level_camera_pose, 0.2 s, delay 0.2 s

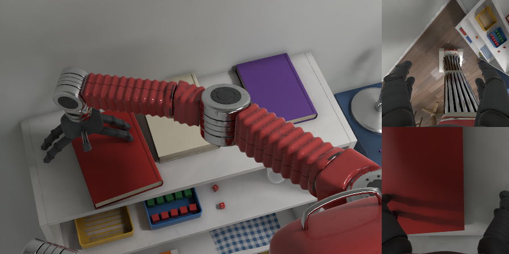R -230 1269 754, 1 100 1, -96 1 -29, 126, tips 18 -101 127, 18 102 129, -18 102 129, -18 -102 129. L -187 1062 289, 0 100 0, 47 0 88, 126, tips 18 74 147, 18 -74 147, -18 -74 147, -18 74 147. Camera 1292, 1 84 54, 100 -1 0
R442817438501600501404501471126t500500500i500500500m500500500r500500500 L453765322500600500547500588126t500500500i500500500m500500500r500500500

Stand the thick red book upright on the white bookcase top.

R449807438499600500407499464126t500499499i500500499m500500499r500500501
